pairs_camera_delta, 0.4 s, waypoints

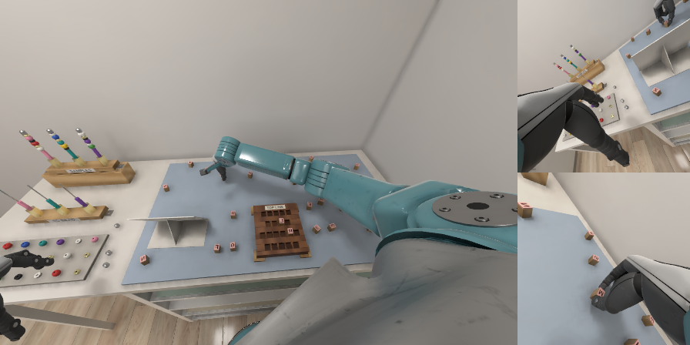R -146 12 718, 0 70 71, -42 -64 64, 6, tips 16 33 125, 16 64 125, 7 44 75. L -421 224 327, 0 71 70, 40 65 -65, 96, tips 15 12 123, 21 -106 124, 4 -106 125. Base. Head -35 45. Camera 550, 0 -71 -71

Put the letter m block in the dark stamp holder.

R: position x=+0 y=-3 z=-3 rotation rx=-0.5 ry=-0.4 rz=-0.3 grip=-6 thumb thumb_x=+1 thumb_y=+16 thumb_z=-5 index index_x=+2 index_y=-14 index_z=-5 middle middle_x=+0 middle_y=+0 middle_z=-3 | L: rotation rx=+0.0 ry=-0.5 rz=-0.5 | base forward=+0 left=+0 turn_left=+0.0 | head pan=+0.1 tilt=+0.0
